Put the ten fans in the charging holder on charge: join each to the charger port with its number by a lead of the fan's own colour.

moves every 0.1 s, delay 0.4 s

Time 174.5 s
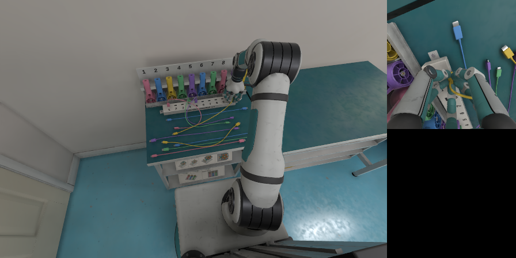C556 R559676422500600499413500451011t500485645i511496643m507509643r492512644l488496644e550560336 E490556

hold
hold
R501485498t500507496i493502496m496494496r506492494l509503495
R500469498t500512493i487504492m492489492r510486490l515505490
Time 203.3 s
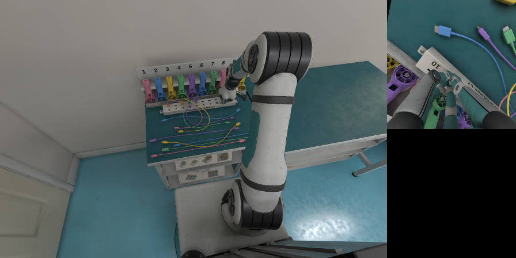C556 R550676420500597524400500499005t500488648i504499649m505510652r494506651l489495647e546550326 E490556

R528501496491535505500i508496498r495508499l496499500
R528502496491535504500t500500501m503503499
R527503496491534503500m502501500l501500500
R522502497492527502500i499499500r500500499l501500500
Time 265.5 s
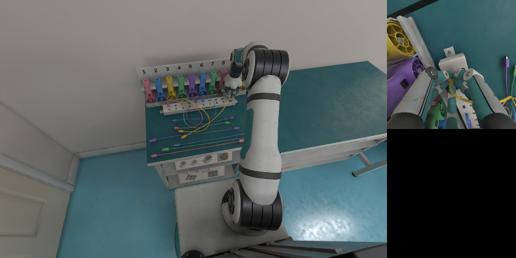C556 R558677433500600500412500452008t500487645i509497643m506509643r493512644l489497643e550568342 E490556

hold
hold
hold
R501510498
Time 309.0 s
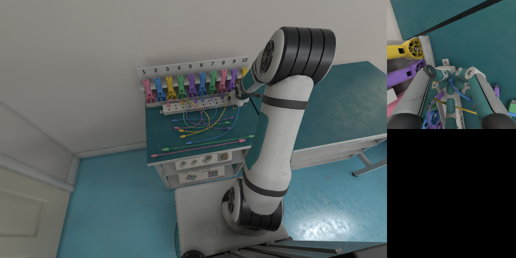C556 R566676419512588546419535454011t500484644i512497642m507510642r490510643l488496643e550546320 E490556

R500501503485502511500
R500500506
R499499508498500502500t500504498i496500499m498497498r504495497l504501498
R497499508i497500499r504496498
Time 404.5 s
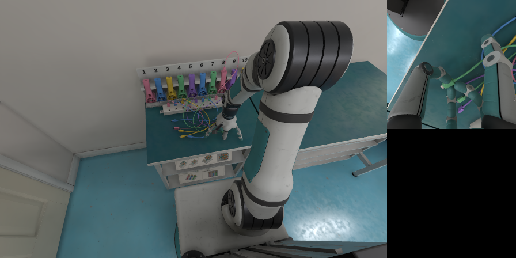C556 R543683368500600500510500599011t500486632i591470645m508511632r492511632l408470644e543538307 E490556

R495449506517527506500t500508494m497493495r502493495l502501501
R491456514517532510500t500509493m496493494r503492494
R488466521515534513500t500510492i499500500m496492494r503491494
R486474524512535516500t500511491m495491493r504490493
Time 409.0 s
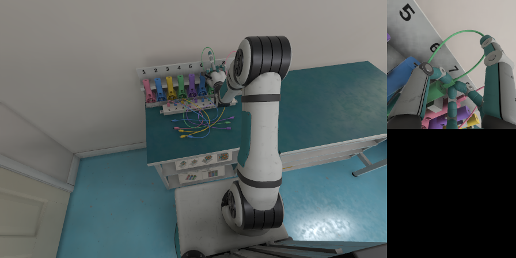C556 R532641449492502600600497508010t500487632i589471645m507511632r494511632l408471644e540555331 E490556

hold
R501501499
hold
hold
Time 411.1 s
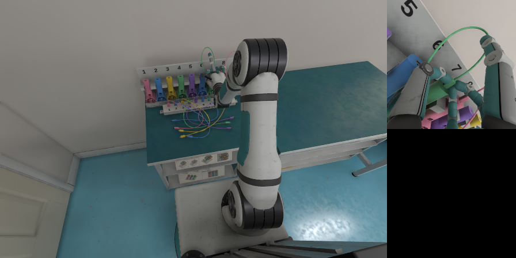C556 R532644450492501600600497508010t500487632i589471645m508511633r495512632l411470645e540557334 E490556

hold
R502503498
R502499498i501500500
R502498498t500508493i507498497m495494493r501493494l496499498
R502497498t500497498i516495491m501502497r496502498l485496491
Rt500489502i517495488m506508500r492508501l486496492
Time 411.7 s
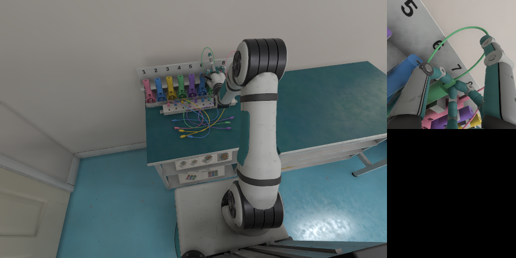C556 R532644450492500600600497508010t500487632i589471645m508511633r495512632l411470645e540557334 E490556

Rt500488502i516495488m507509501r491509502l481494486
R501497497i511497491m506508502l489497492
R501496495t500497500i506498495m503504501r497503501
R502492491i503499498l497499497
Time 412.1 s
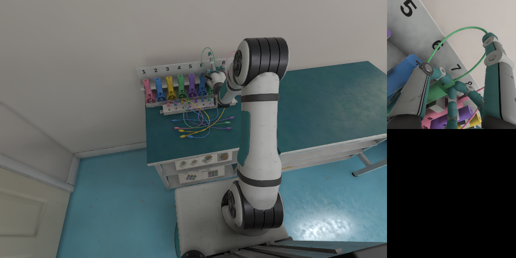C556 R533643450492501600600497508011t500486631i596469642m508511631r494511631l406469643e540556332 E490556

R503487486t500501500
R505479480m500499500
R506472475
R506466471
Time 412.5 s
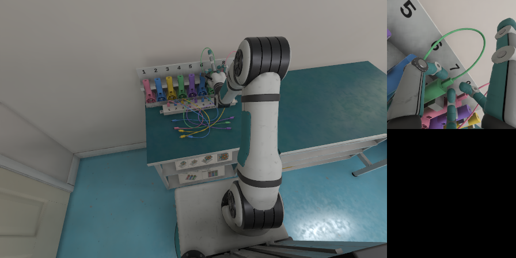C556 R533642449492501600600497508033t500475633i612464630m514520632r485520633l390464632e540555332 E490556

R507462468
R507464469
R506471473
R504484485
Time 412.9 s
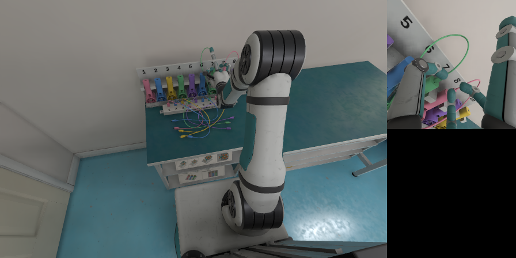C556 R534634440492501600600497508033t500476633i613463629m515520632r485520633l388464630e542547323 E490556

R502494495
hold
R500500500
hold
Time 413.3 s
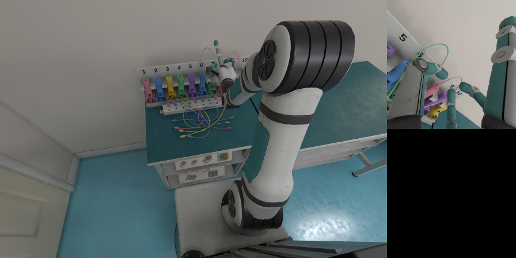C556 R537619428492501600600497508032t500476633i613463629m514519632r485520633l388464629e543537304 E490556

hold
hold
R495503488493499494500t500504500m498498500r502497500
R488508476485497487500t500505500m497496500r503496500
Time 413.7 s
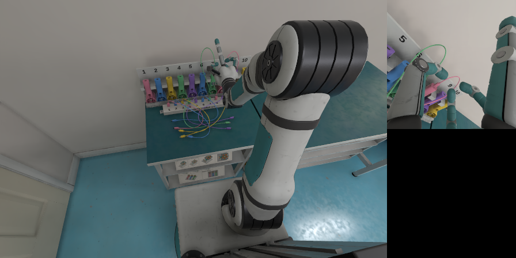C556 R537618427492501600600497508032t500476633i613463629m514519632r485520633l388464629e543536302 E490556

R482512464479494481500t500505500r503496500
R478516458475491477500t500502499i499500501m498498499r502498499
R477517457474488476500i499500500m499499500r501499500
R478516459475486476500i500501500m499499500r501499500
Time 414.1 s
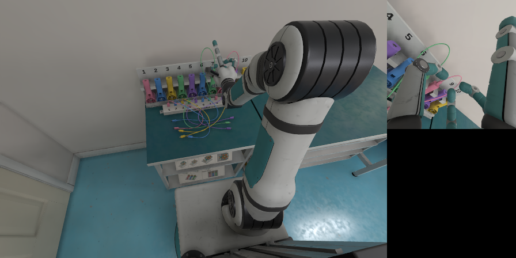C556 R535620423491509599599491510029t500478633i613463629m514519633r486519633l388464629e543535299 E490556

R481514465478487480500i501500499
R484511473482488486500t500500501
R487509478485489489500
R487508479485489489500
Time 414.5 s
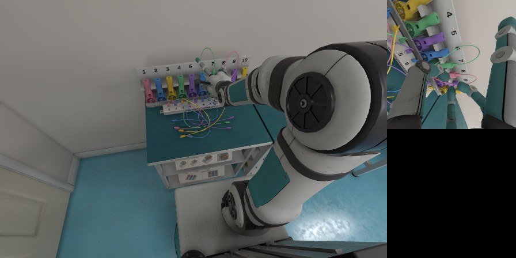C556 R525628406487547587588465532022t500481632i612464630m511516632r488516633l387463629e542530279 E490556

R484511475482486488500
R480514468476481485500
R478518464472477484500
R478522464471475485500
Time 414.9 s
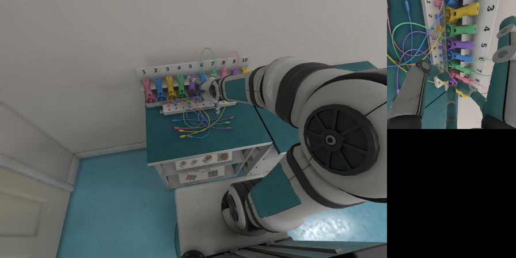C556 R519634393487571569571458556021t500481633i613463629m511515632r489515633l387463629e543530269 E490556

R479529467471476487500
R480538469473478488500
R485548476480485492500
R491555484490493497500
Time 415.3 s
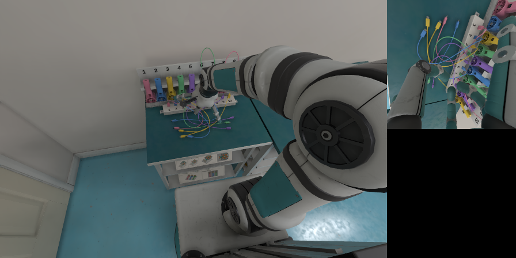C556 R510641378490593536541471587021t500481633i613463629m511515632r489515633l387463629e543530272 E490556

R496549491497497500500
R499536494
R500520496
R500507498
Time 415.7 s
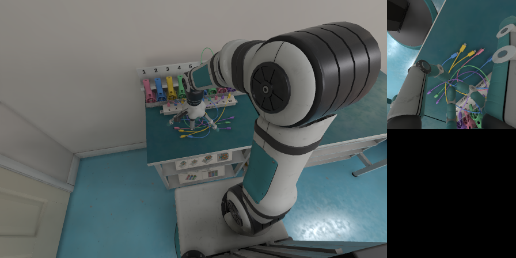C556 R503660365500600501513499599021t500481633i613463629m511515632r489515633l387463629e535532289 E490556

hold
hold
hold
hold
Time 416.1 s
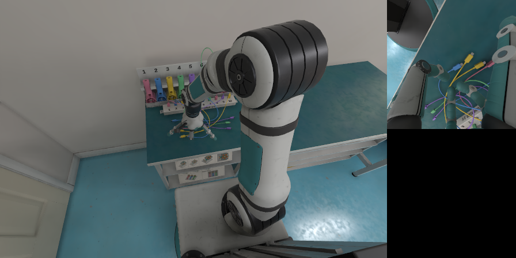C556 R502674363500600500511500599021t500481633i613463629m511515632r489515633l387463629e530536300 E490556

hold
hold
R501499500
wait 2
R500499499
R493500501500496502500
R483501503500491504500
R473502504500487507500
R467503505500483508500
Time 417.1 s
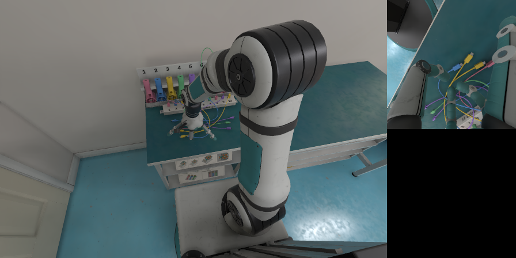C556 R501674363500600500511500599021t500481633i613463629m511515632r489515633l387463629e530536300 E490556

R464503505502482509500
R464504505502482509500
R466507505502483509500
R470510505503486508500
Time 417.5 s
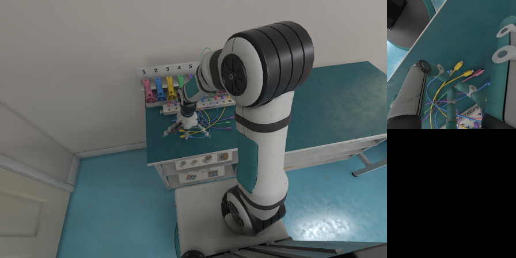C556 R492675365493600499496501600021t500481633i613463629m511515632r489515633l387463629e528537302 E490556

R482511502502492505500
R495511500
R501509500
R502508499500500501500
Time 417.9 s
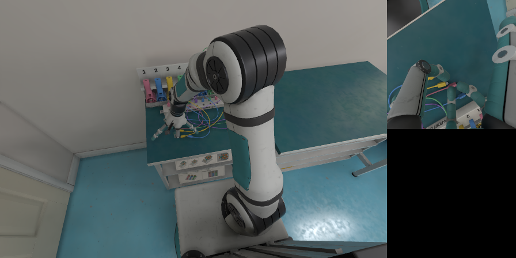C556 R476678367481598498470496595021t500481633i613463629m511515632r489515633l387463629e523541307 E490556

R501505499
R501502499
R499500498
R497500497
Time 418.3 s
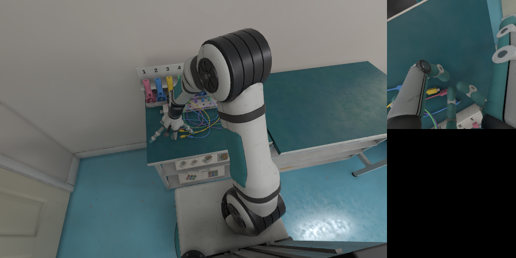C556 R472683368478598498465494594021t500481633i613463629m511515632r489515633l387463629e520544311 E490556

R497500495
R498500492
R498499490
R499499490
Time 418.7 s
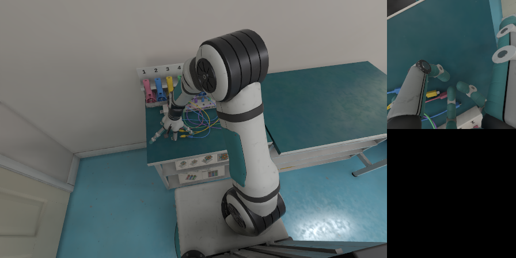C556 R472684367478597498465494594021t500481633i613463629m511515632r489515633l387463629e519544312 E490556

R500499493
R500499495
R500498497
R501496499
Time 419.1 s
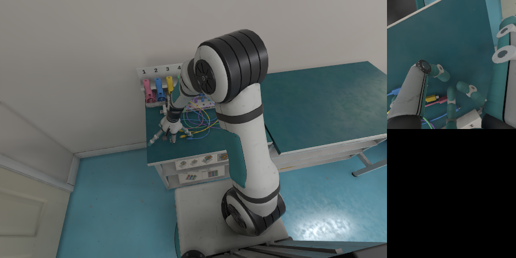C556 R470684364478598498465494594021t500481633i613463629m511515632r489515633l387463629e518544311 E490556

R501491499
R502486499
R504482499500501500500
R508482498500502499500
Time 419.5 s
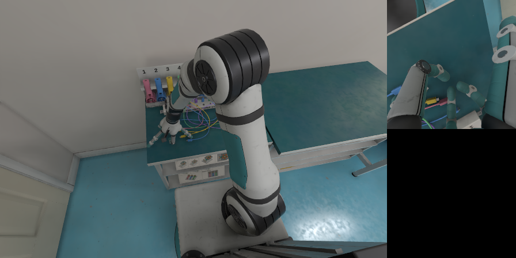C556 R470684362478597498466494594021t500481633i613463629m511515632r489515633l387463629e518543310 E490556

R521486497499506496500
R534492496498510493500
R539496495498512492500
R539497495499513491500
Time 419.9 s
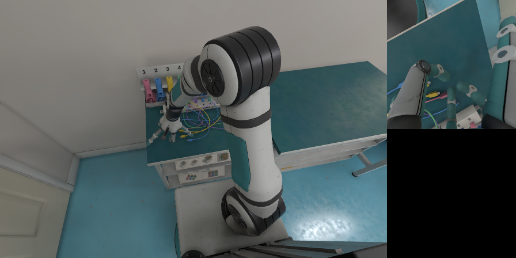C556 R471678362478598499466494594021t500481633i613463629m511515632r489515633l387463629e521541306 E490556

R539497494499513491500
R538497494500512491500
R531498496500509493500
R521499497500507495500
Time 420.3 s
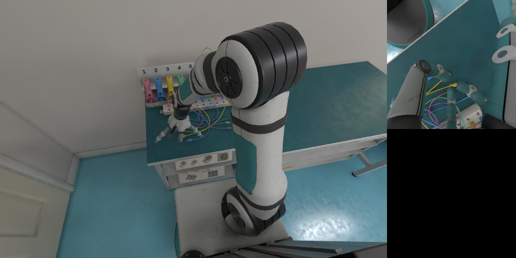C556 R485675361487599499481499598021t500481633i613463629m511515632r489515633l387463629e526538302 E490556

R511499498
hold
hold
hold
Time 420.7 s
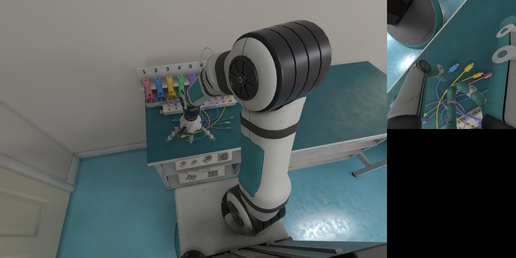C556 R500674359498600500497500600021t500481633i613463629m511515632r489515633l387463629e530535298 E490556

hold
R499507501500497500500
R497515503500494500500
R496522504500491500500
R495526504500490500500
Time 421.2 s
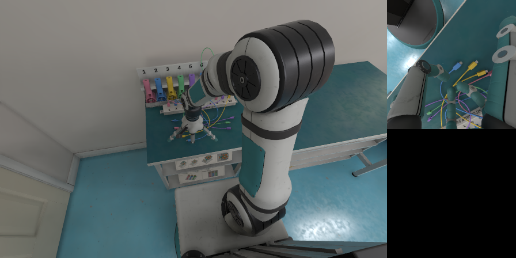C556 R501674359500600500499500600021t500481633i613463629m511515632r489515633l387463629e530535298 E490556

R497524502501493500500
R499519500
R501513499
R501509500t500502500m499499500r501498500
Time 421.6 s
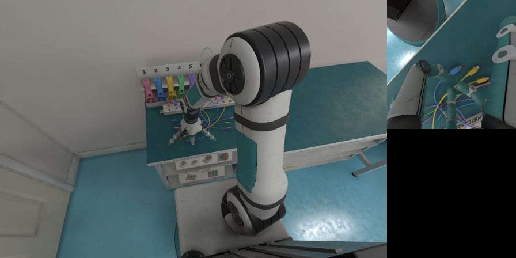C556 R500682360500600499488501599021t500481633i613463629m511515632r489515633l387463629e527538303 E490556

R501505500t500505500m497496500r503496500
R501503499t500505500r503496500
Rt500505500m499497501r503496500
Rt500501500m499496501
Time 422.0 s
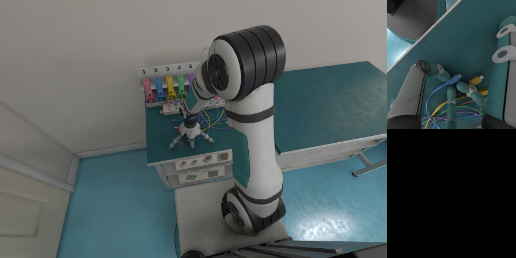C556 R499690360500600500484500599021t500481633i613463629m511515632r489515633l387463629e524542310 E490556

Rm502499501r500499500
Rt500502498i498500502m501498499r501498498l501500501
Rt500505497i494502505m500497497r503497497l505502504
Rt500506496m499496497r503496496l506502505
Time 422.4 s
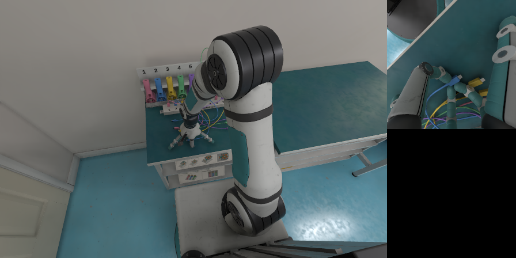C556 R499691361500600501484499599012t500486633i613463629m507512632r492512633l387463629e523542311 E490556

R501499498i494502505l506502505
R502496498i494502505l506502505
R501491498i494502505l506502505
R501485499i494502505l506502505
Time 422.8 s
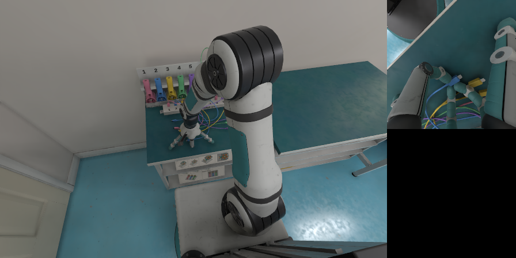C556 R499691361500600501484499599011t500486632i610464632m506512632r492511632l390464632e523542311 E490556

R501482499i494502504l506502504
R501482499i494502504l506502504
R501489500i495502503
R501496500i494502503l505501503
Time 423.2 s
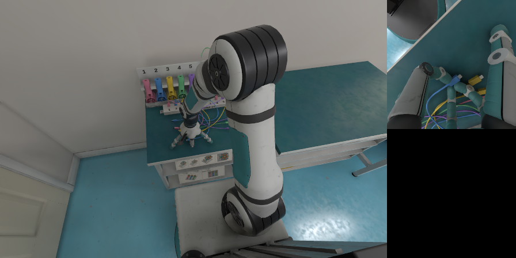C556 R499688360500600500484500599011t500487632i603466637m507512632r492511632l397467637e524542309 E490556

hold
Ri495501503
Ri495501502l502501501
hold
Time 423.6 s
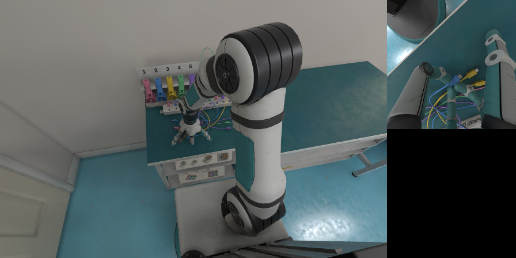C556 R499683361500600500484500599011t500487632i597469641m507512632r492511632l403469641e526539305 E490556

hold
R501485499503499502500t500508494i501500499m496494495r504493495
R500468498507497504500t500511492m494492493r506491493l501500500
R499454498512495506500i501500500
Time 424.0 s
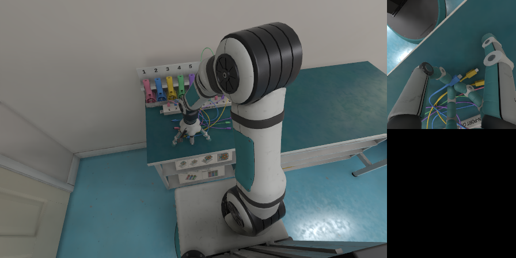C556 R499683361500600500484500599011t500487632i590470645m507512632r492511632l407469644e526539305 E490556

R497447499516493508500t500511491m495491493l502501501
R491446507521487509500i499500501r506491493l503501501
R484451516525480508500
R480465521524479505500
